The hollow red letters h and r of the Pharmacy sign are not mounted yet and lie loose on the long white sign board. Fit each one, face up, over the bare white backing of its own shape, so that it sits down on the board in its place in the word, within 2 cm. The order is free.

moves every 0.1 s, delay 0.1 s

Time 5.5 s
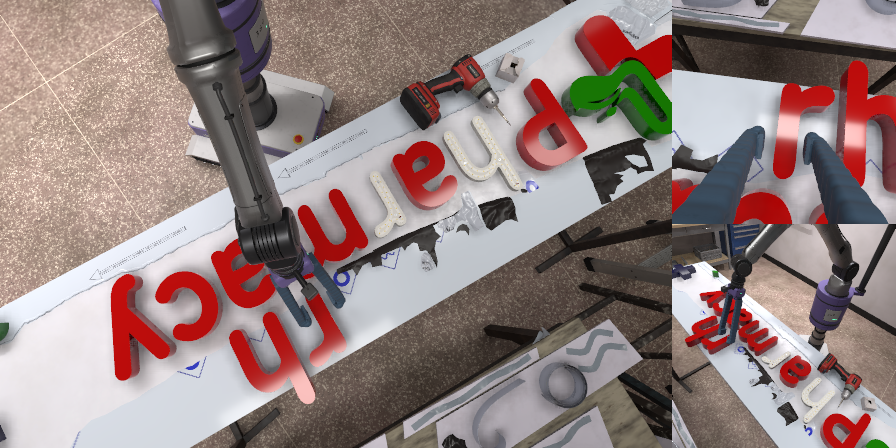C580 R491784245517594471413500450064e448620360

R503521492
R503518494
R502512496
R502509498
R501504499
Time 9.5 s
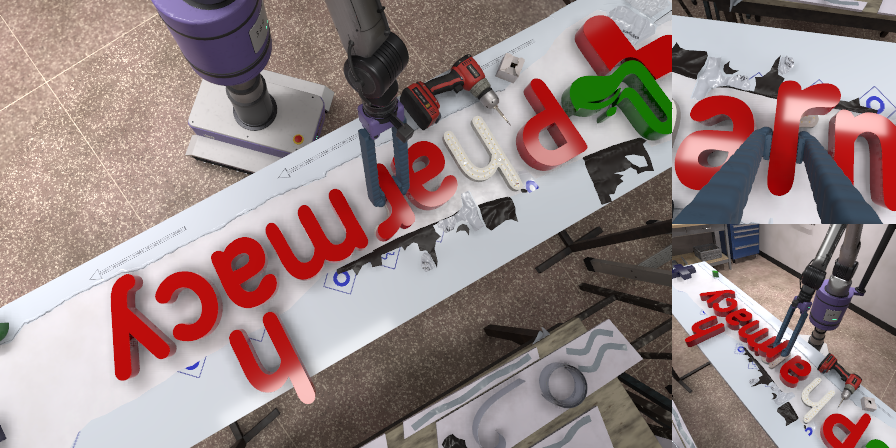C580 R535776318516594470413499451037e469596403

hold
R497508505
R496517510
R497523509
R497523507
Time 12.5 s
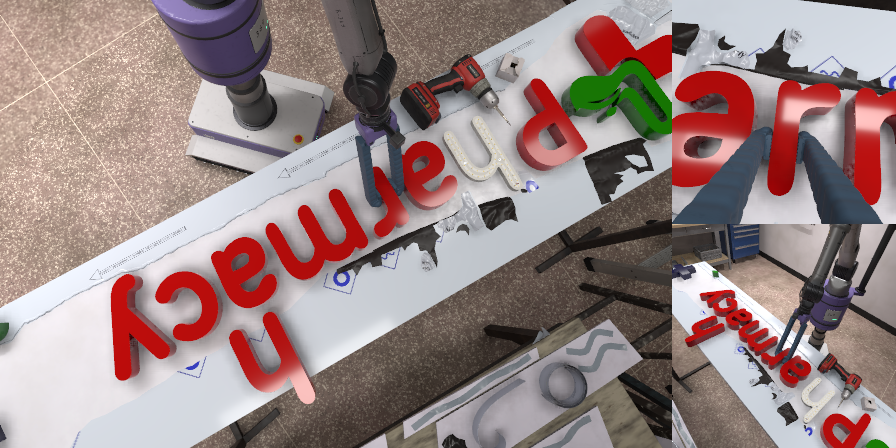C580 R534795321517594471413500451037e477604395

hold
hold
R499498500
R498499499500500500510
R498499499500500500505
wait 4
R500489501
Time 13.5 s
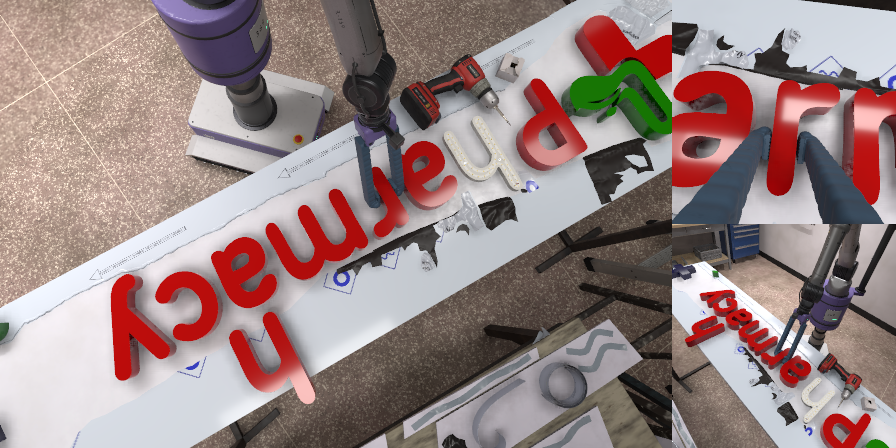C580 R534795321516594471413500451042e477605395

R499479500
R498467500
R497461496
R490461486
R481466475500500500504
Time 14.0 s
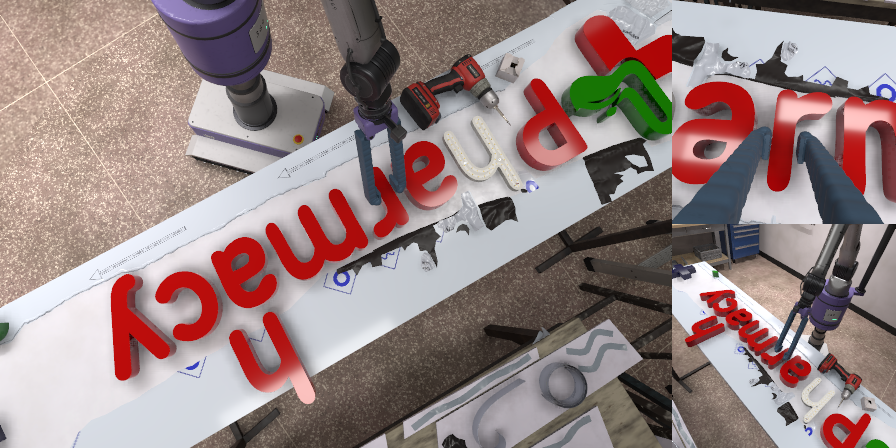C580 R533783320517594470413500451042e471598401

R473479464
R469491460500501500506
R468497457499501500500
R466499456498500501504
R466498456498500501500
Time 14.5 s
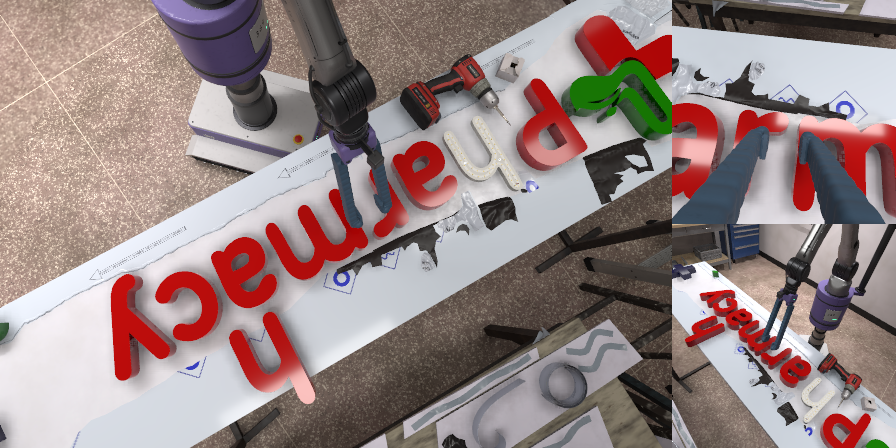C580 R520774302517594471413501452050e460597396

R466499456498501500503
R466499457
R466499457498501501503
R467499456
R468501457
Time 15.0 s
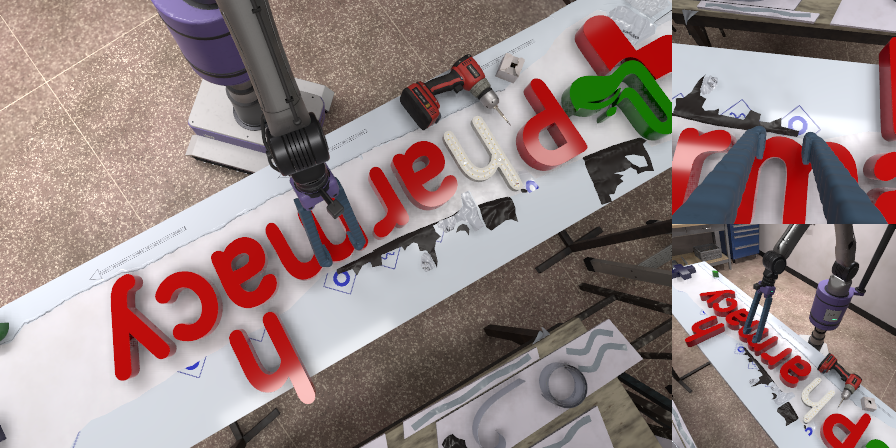C580 R502774278518594470412501452060e452602383

R467501457498501500500
R467501456
R467500456497501500500
R467501457
R467501458
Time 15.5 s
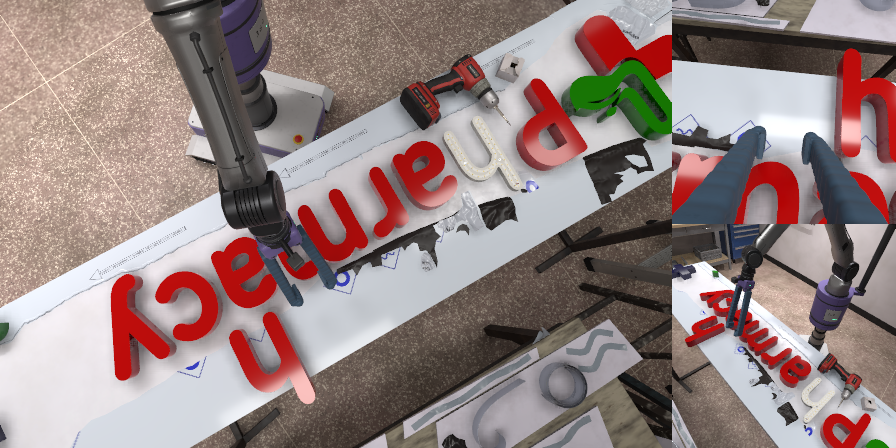C580 R485775255518594470412501452060e443610369

R468501457
R471501460
R474501466498501500500
R480500475
R486499482
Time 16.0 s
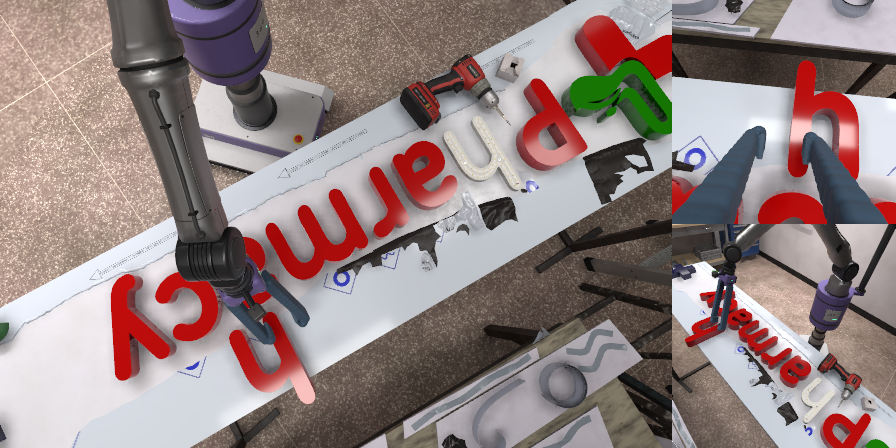C580 R469776233518594469412501453060e435620357

R493499490
R497499497
hold
R500498501499500500500
hold
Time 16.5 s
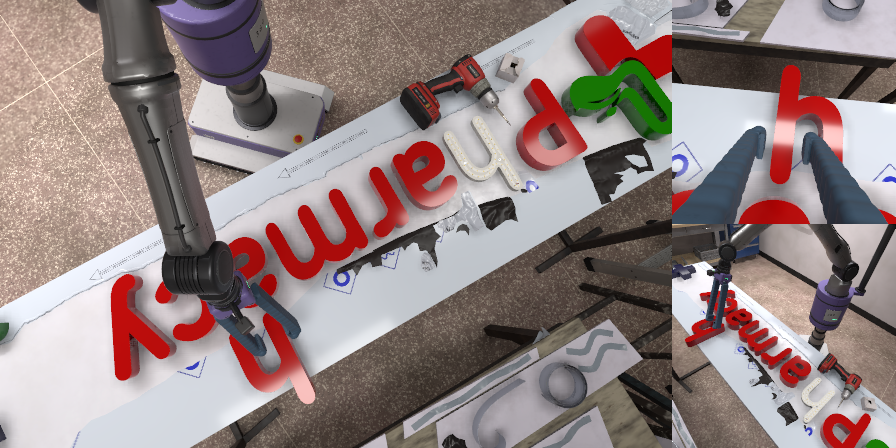C580 R465776228517593468412500453060e434622354

hold
R500508498
R502518495
R504527491
R504528491
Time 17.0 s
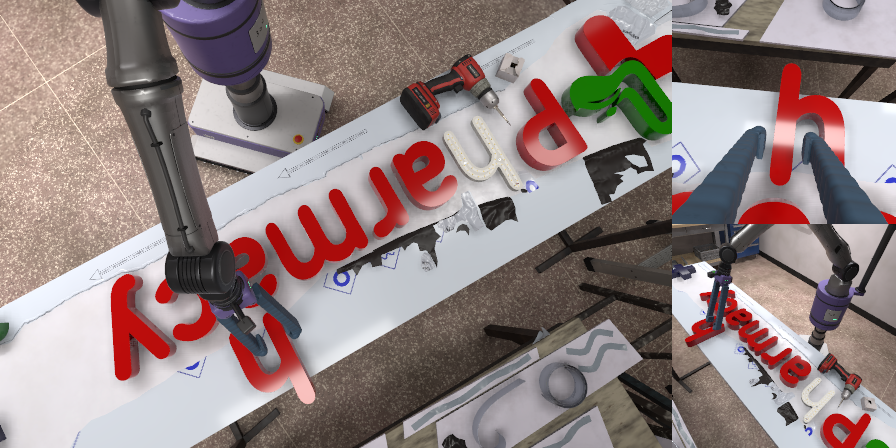C580 R466780227517593468412500453060e434624352

R504526492
R503521492
R503516494
R502510496
R501505498
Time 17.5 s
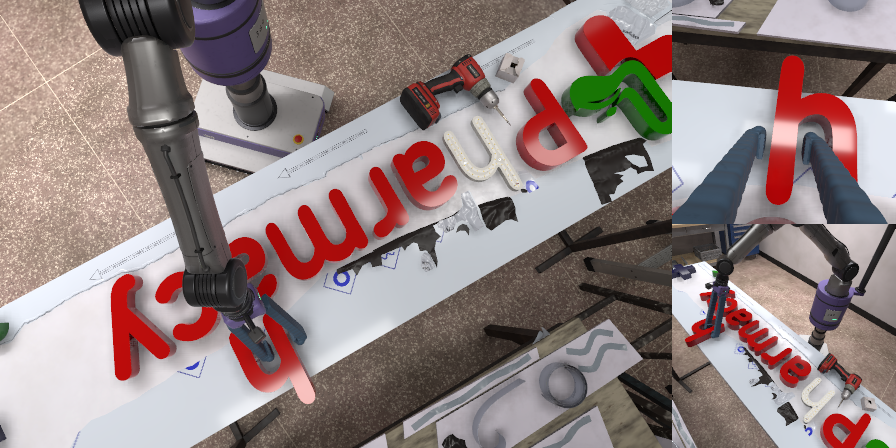C580 R468793223517593468412500453060e436634345

hold
hold
R500498500499500500460
R500499500500500500460
R499499501500500500460
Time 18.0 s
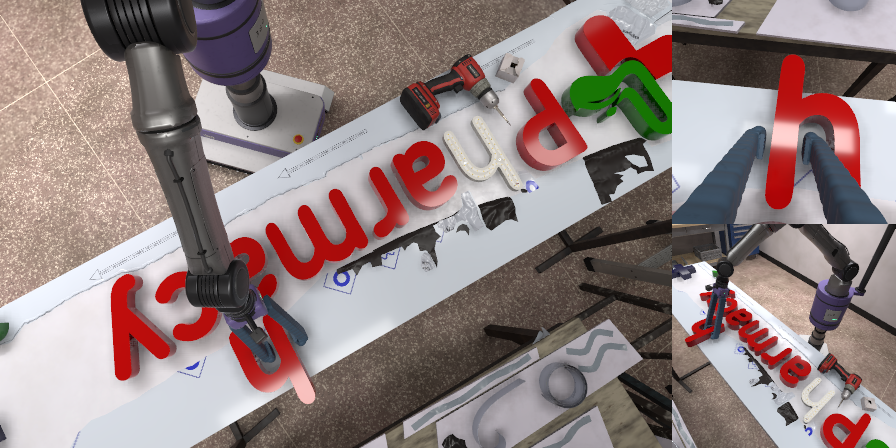C580 R468795222517593467412500453059e436635345

R499499500500500500461
hold
hold
hold
R500488501
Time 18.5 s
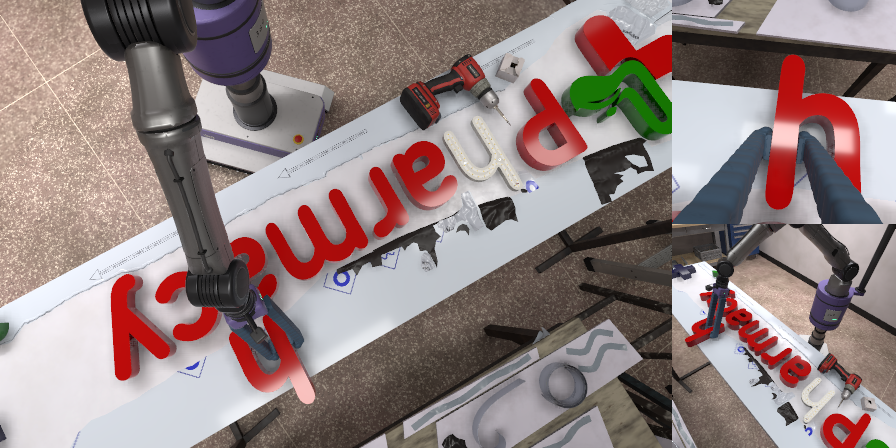C580 R468795222517593467412500453037e436635345

R500476501
R500463502
R504458504
R515460514
R527468526
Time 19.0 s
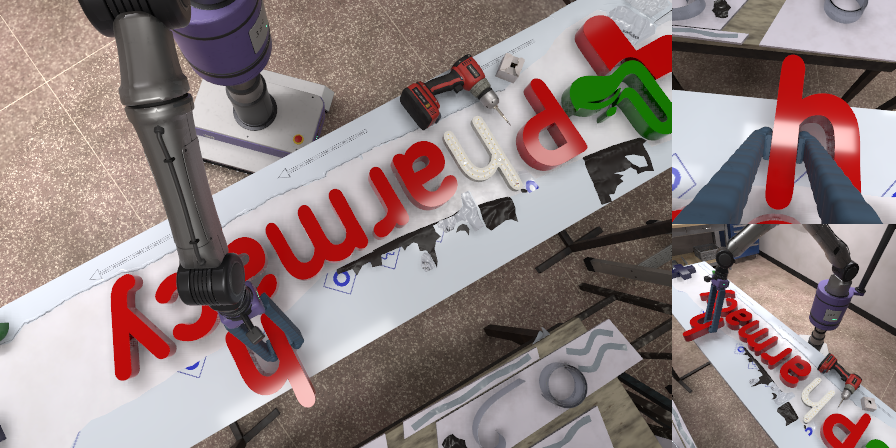C580 R470780224518593467412500453037e436628350

R536482534
R539492537
R540498538
R540498538
R540498538
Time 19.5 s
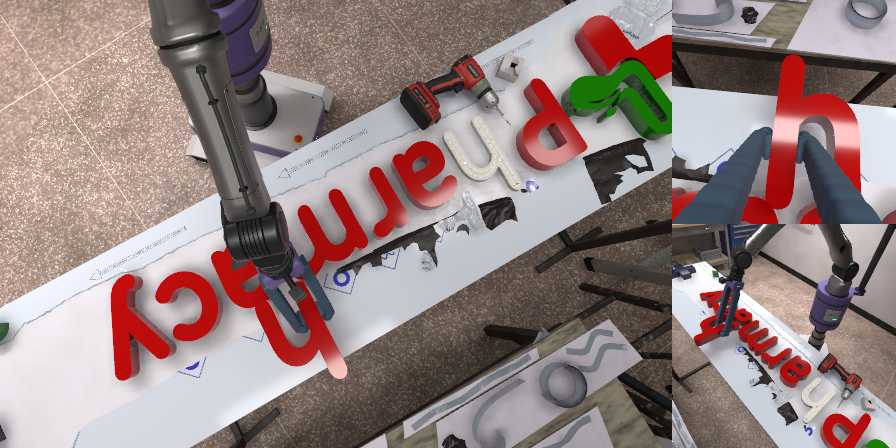C580 R490773242517593466412499453037e445616363

R539498538
R539498539
R540498538
R540498538
R540498538
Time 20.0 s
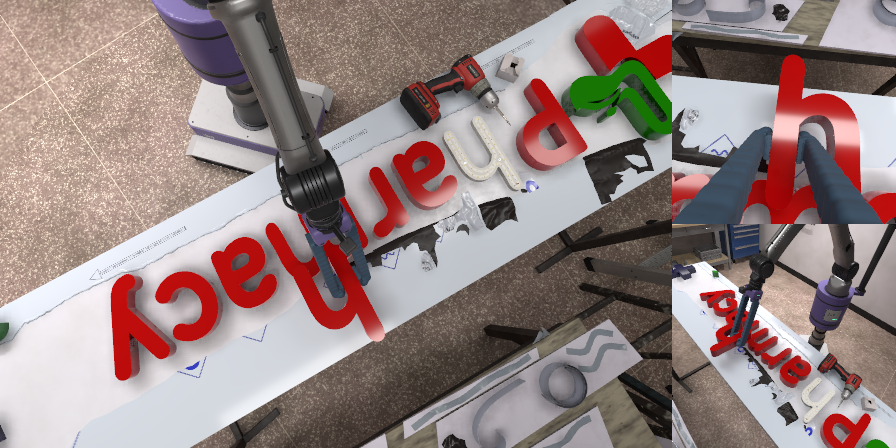C580 R511773263517593466412499453037e456609375

R540497538
R540498539
R540499538
R540499539
R540498538
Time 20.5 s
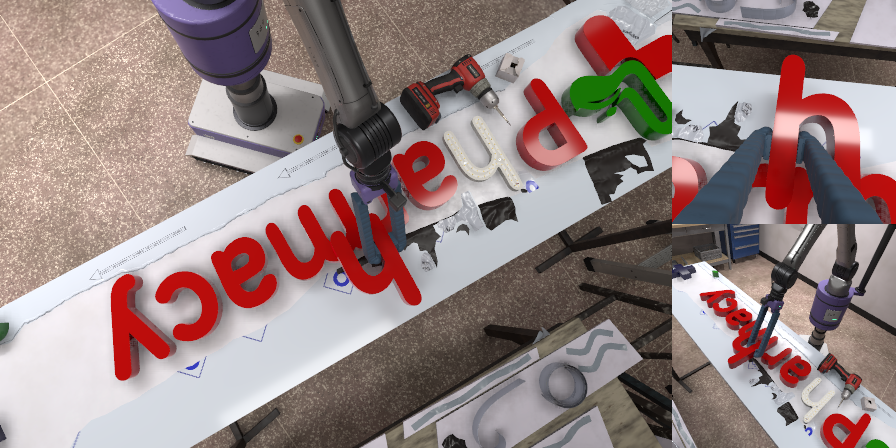C580 R533773283517593466412499453037e468606386

R540499538
R540501538
R540501539
R540500539
R539500539
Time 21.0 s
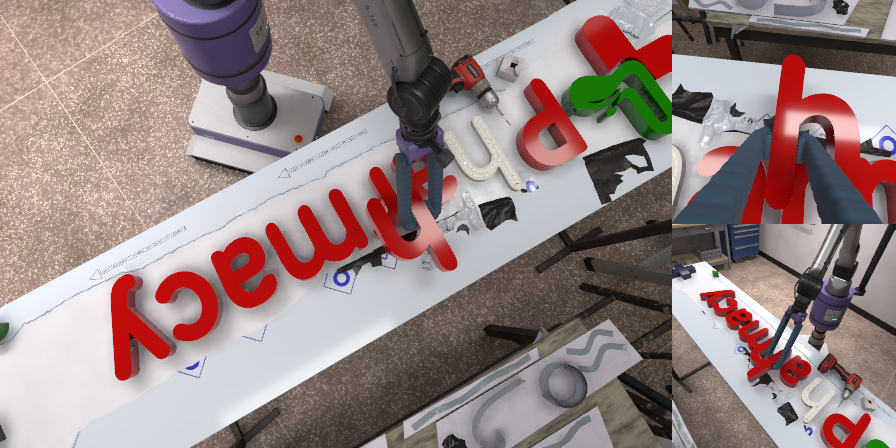C580 R556774304517593466412499453037e479605396

R539501538
R540501538
R540500539
R540500539
R540500538
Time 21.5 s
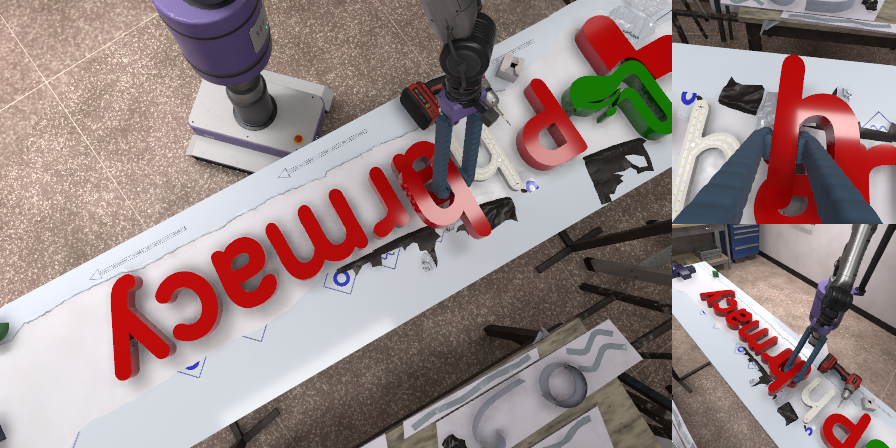C580 R577775324517593467412499453037e491607406

R539501538
R540500538
R539500538
R536500534
R531500530
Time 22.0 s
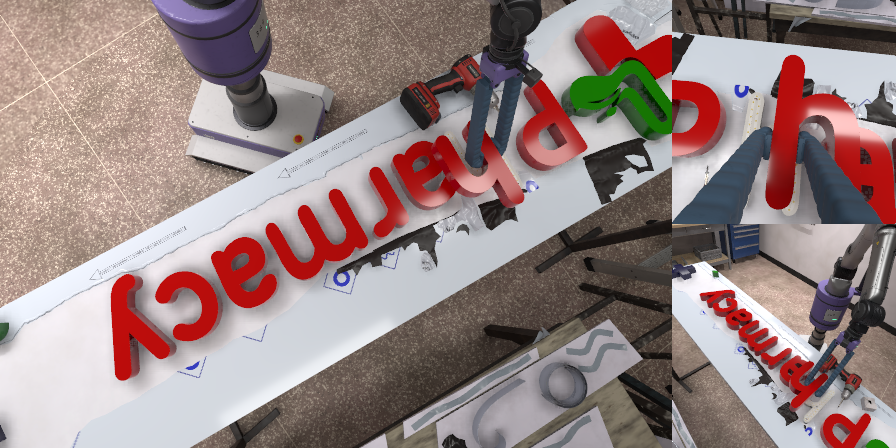C580 R599777345516593467412499453037e504611416

R523498523
R516498516
R508499508
hold
hold
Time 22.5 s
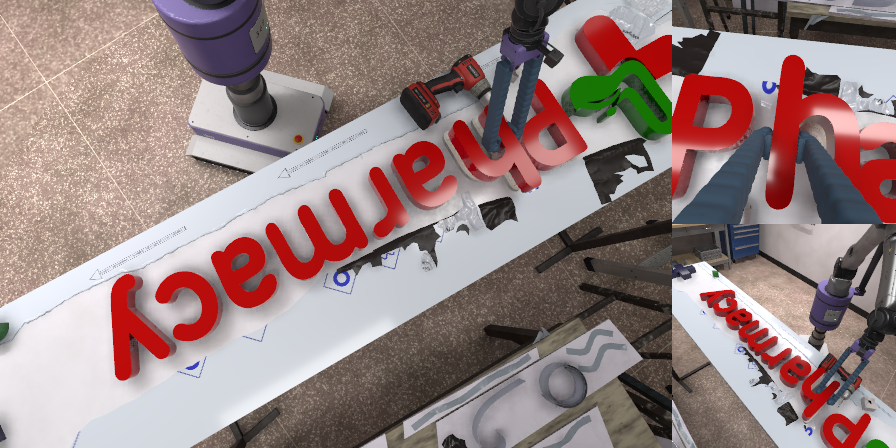C580 R609777354517593467412500453037e510615422

hold
hold
hold
R498506506
R498514511
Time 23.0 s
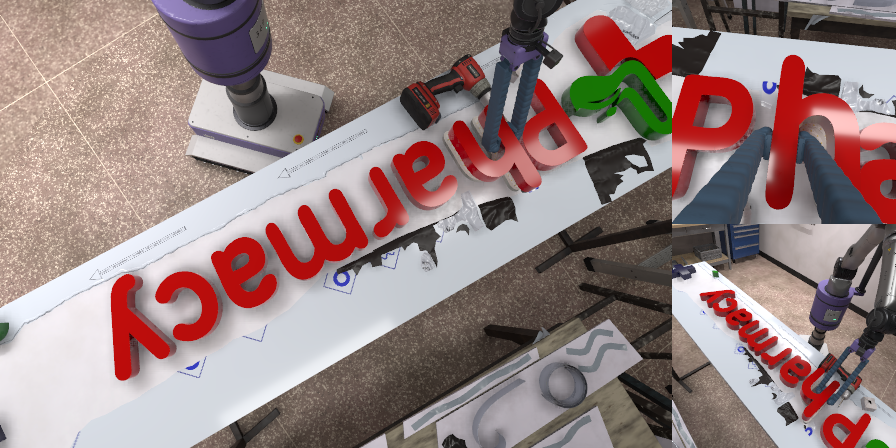C580 R609777354518593467412500453037e510614421

R499520511
R498521507500500501500
R498518503
R499513502
R499504501
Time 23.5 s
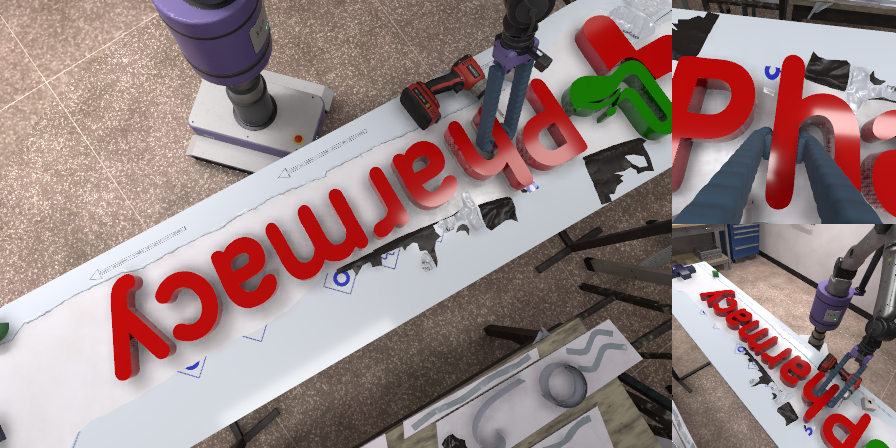C580 R608788357517593467412499453037e514618422

hold
hold
hold
hold
R499499500
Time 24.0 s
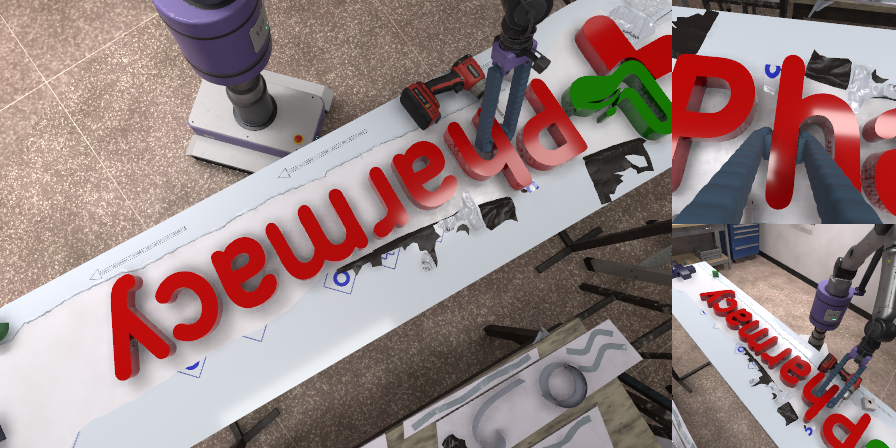C580 R608789358517593468412500453037e515619422

hold
R499500500
R499502500
R499503500499500499500
R499503501
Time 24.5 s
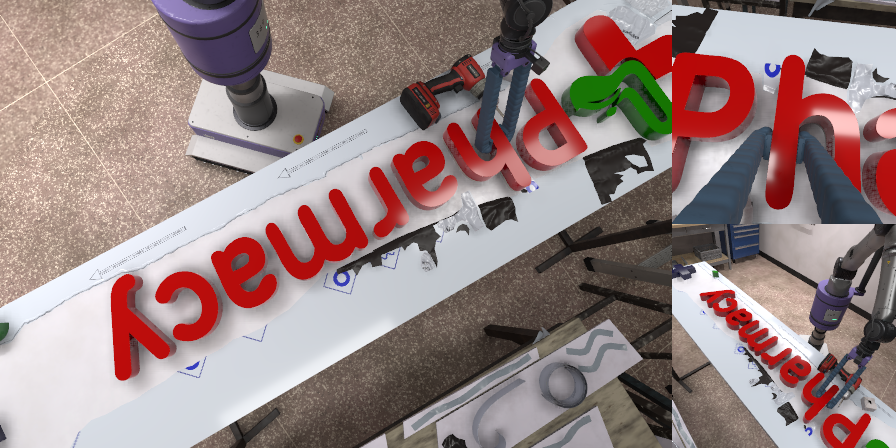C580 R609791357517593467412500453037e515620421

R498502501
R499502500
R499503500
R499503501
R499502501
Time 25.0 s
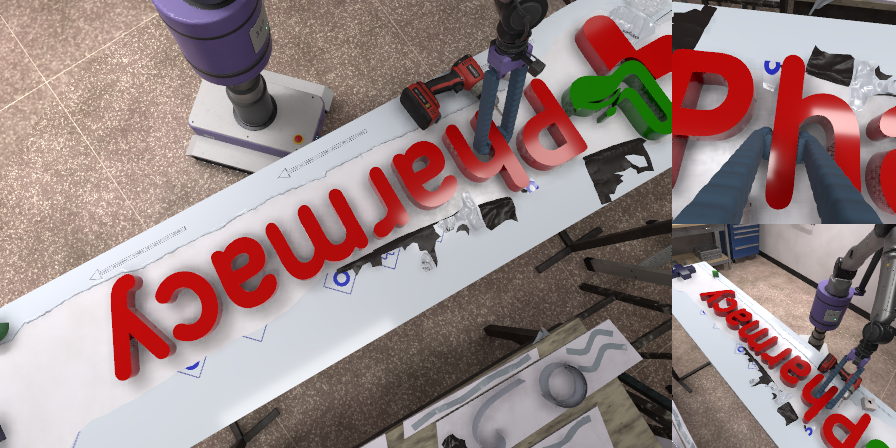C580 R608794358518593467412500453037e516621421

R499502500
R499503500
R499502500
R499498500
hold
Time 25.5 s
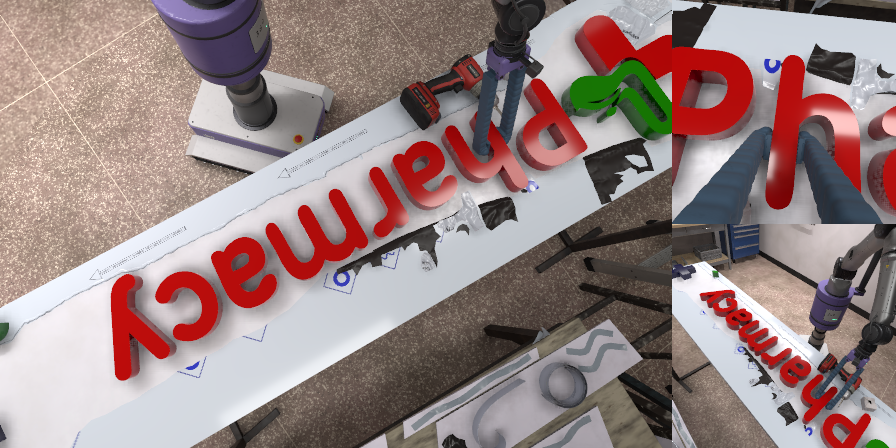C580 R608795358518593467412500453037e517622421

R499498500
hold
hold
hold
R499498500500500500510
R499498500500500500509
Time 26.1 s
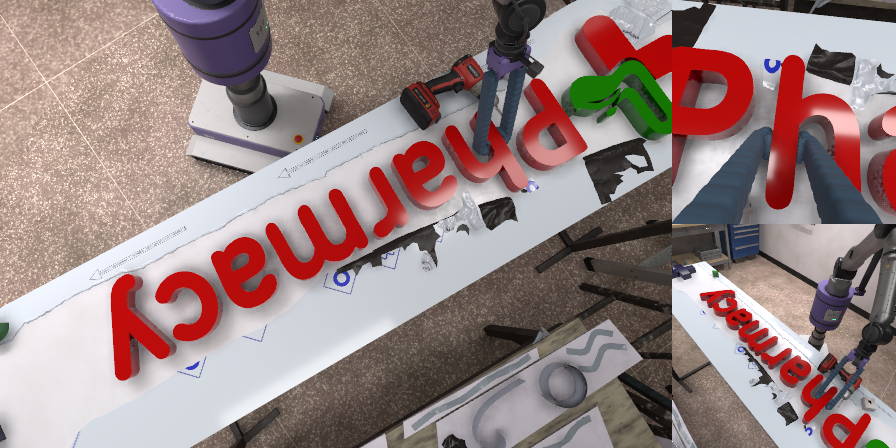C580 R608795358518593467412500453037e517622421

hold
hold
R499495501
R499487501
R499477501
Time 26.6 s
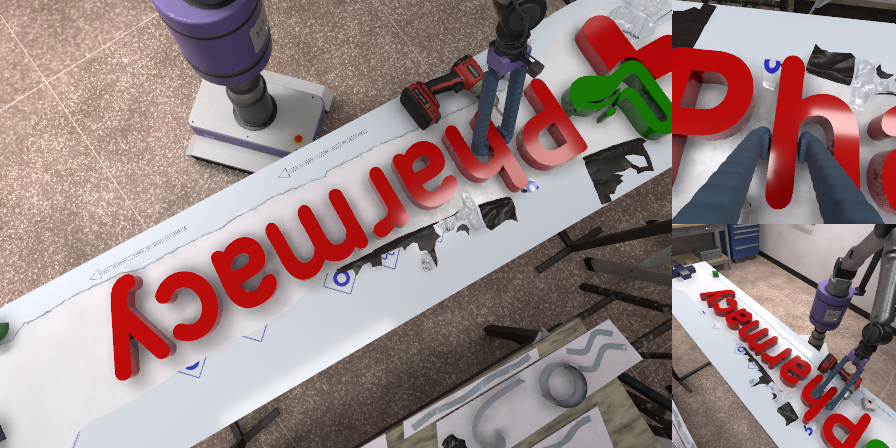C580 R608794358518593467412500453046e517621421

R499468501
R498462503500500501520
R495456509
R492457513500500500528
R492466511
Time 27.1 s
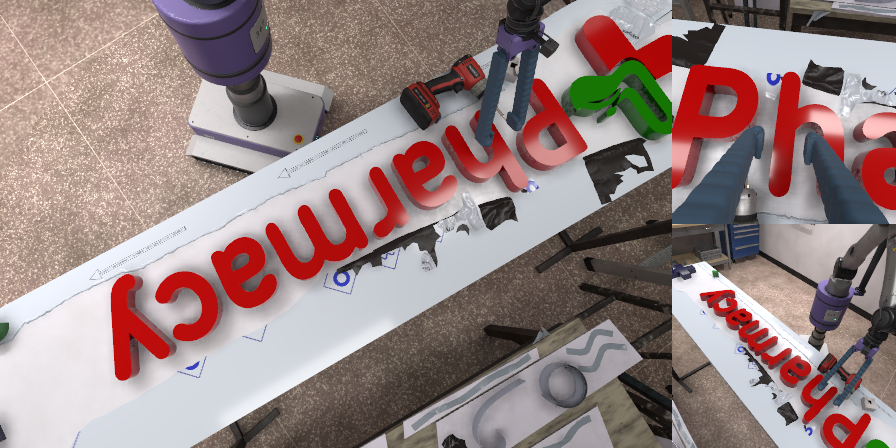C580 R607775360518593467412500453074e509613425

R495480506
R499492502
hold
hold
hold
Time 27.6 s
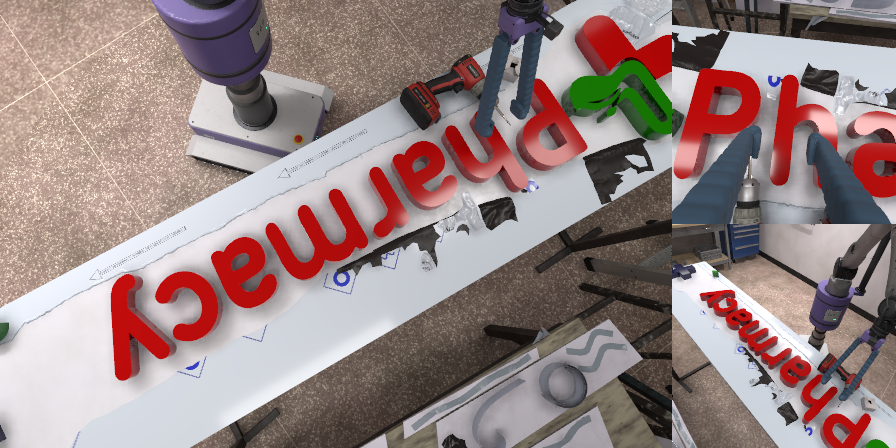C580 R606768362518593467412500453076e504608428

hold
hold
hold
hold
hold
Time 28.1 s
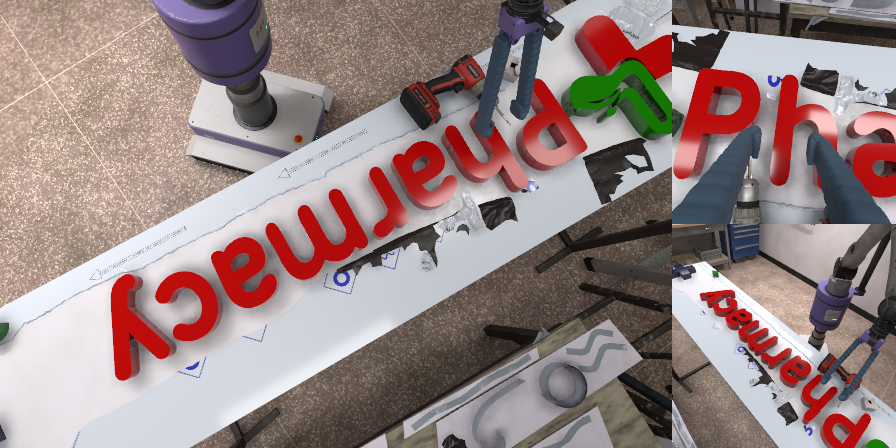C580 R606768362518593467412500453076e504608428

hold
hold
hold
hold
hold
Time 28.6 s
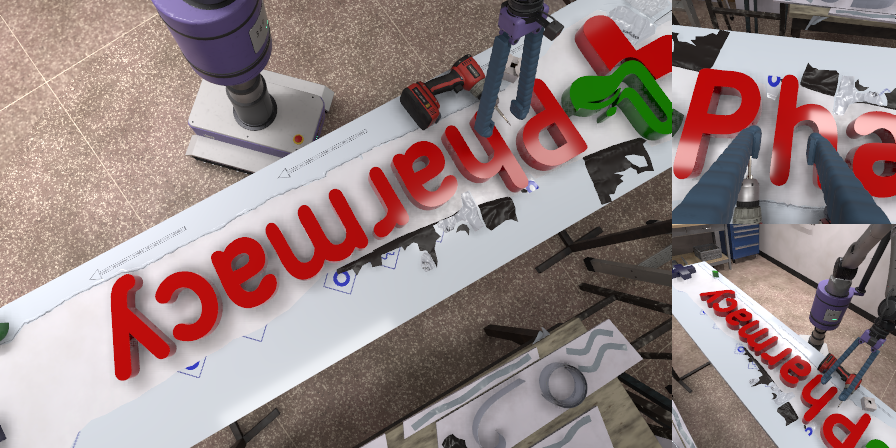C580 R606768362518593467412500453076e504608428

done
